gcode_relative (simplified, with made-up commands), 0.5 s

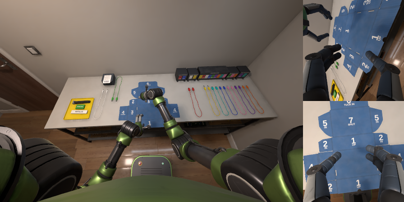R 616 37 967, 47 -5 -88, 2 -100 6, 60, tips 0 -39 145, 12 38 146, -12 38 146. L 408 72 965, 76 -13 -63, -65 -20 -73, 59, tips 0 39 145, 12 -38 147, -12 -38 147. Base. Head 0 58. Camera 102 1 1738, 53 0 -85, 0 -100 0

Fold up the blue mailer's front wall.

T1 G91 G1 X-0.2 Y-0.4 Z-29.4 A0.0 B0.0 C0.0 S60.5
T2 G91 G1 X-0.1 Y-0.3 Z-29.4 A0.0 B0.0 C0.0 S59.4
